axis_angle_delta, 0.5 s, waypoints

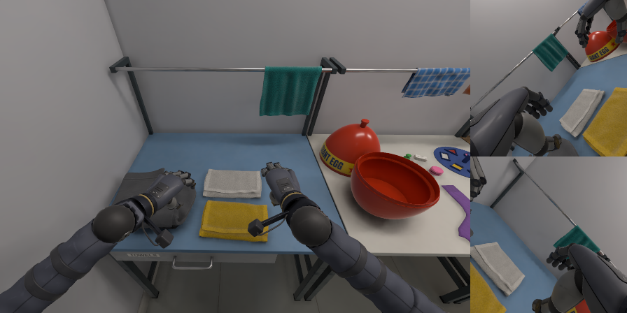R 518 -103 1022, 53 0 -85, 82 24 52, 70, tips 15 4 124, 21 89 125, 4 90 125, -12 90 122, -28 91 109. L 506 149 1002, 47 -17 -86, -74 45 -49, 44, tips 15 -18 124, 21 -76 125, 4 -76 125, -13 -77 121, -28 -79 109. Base. Head 0 42. Camera 132 0 1493, 74 0 -67, 0 -100 0

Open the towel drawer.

right position: 0.1 0.0 -0.1; rotation: -0.01 0.98 -0.21 0.1; gripper: 7.0; thumb: 0.0 0.0 0.0; index: 0.0 0.0 0.0; middle: 0.0 0.0 0.0; ring: 0.0 0.0 0.0; little: 0.0 0.0 0.1
left position: 0.1 0.0 0.0; gripper: 4.4; thumb: 0.0 0.0 0.0; index: 0.0 0.0 0.0; middle: 0.0 -0.1 0.0; little: 0.0 0.0 0.0
base: -11.0 0.0 0.0
